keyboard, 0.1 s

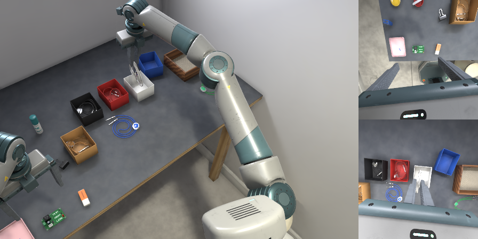R -131 863 955, -9 99 12, 82 1 58, 13. L -346 856 362, 0 100 0, 66 0 75, 128. Camera 1056, 5 79 61, 100 -6 0

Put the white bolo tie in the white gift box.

R> w1 x2
